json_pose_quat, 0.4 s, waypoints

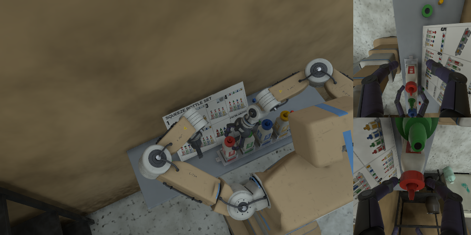R 322 137 974, 1 49 -87, -100 1 0, 54, tips 0 -35 146, 0 35 146. L 332 303 1060, 0 0 -100, 100 0 0, 55, tips 0 36 146, 0 -35 146. Base. Camera -113 416 2286, 45 -7 -89, -40 -91 -13
{"right": {"position": [0.322, 0.137, 0.974], "rotation": [0.180, -0.683, 0.686, 0.176], "gripper": 0.054, "thumb": [0.000, -0.035, 0.146], "index": [0.000, 0.035, 0.146]}, "left": {"position": [0.332, 0.303, 1.060], "rotation": [0.001, 0.705, 0.709, -0.001], "gripper": 0.055, "thumb": [0.000, 0.036, 0.146], "index": [0.000, -0.035, 0.146]}, "base": [0.000, 0.000, 0.000]}

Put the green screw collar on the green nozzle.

{"right": {"position": [0.322, 0.136, 0.985], "gripper": 0.056, "thumb": [0.000, -0.037, 0.146], "index": [0.000, 0.036, 0.146]}, "left": {"position": [0.337, 0.314, 1.046], "rotation": [-0.001, 0.710, 0.704, 0.002], "gripper": 0.058, "thumb": [0.000, 0.038, 0.146], "index": [0.000, -0.036, 0.146]}}
